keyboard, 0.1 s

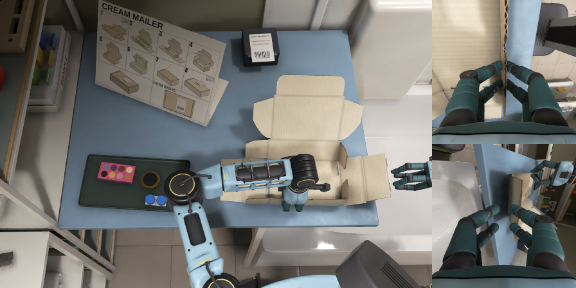R 541 1226 443, -86 52 2, -52 -86 2, 14, tips 19 -14 131, 19 16 131, -19 18 131, -19 -17 131. L 221 1255 386, 0 100 -5, -4 -5 -100, 0, tips 18 5 130, 19 -8 130, -19 -7 130, -19 5 130. Base. Camera 2159, 0 91 41, 100 0 0

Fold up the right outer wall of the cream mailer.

R> a5 f3 j2 x11 thumb 0 2 0 index 0 -2 0 middle 0 -1 0 ring 0 1 0
